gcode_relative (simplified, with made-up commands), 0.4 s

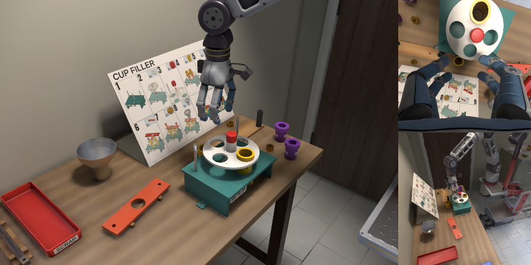R 805 225 209, -1 0 -100, -24 97 0, 54, tips 18 -35 146, 18 35 146, -18 35 146, -18 -35 147. Base. Camera 305 836 657, 57 -62 -55, -74 -68 -1

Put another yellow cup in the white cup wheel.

G91 G1 X60.1 Y-6.2 Z-52.6 A0.2 B-0.4 C5.4 S54.0
